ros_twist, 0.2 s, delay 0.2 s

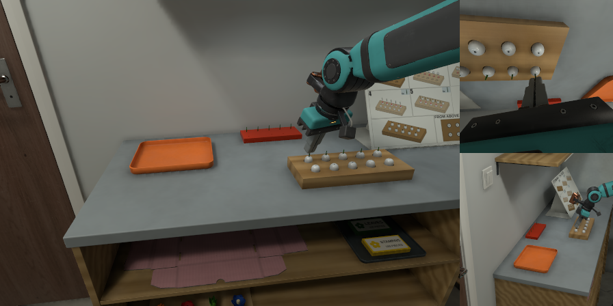R 603 -36 860, 41 -1 -91, 3 100 0, 1. Camera 107 411 1155, 82 -37 -43, -42 -91 -3

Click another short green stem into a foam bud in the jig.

twist: {linear: {x: -0.001, y: -0.001, z: -0.024}, angular: {x: 0.00, y: 0.00, z: 0.00}}
gripper: {position: 0.000}
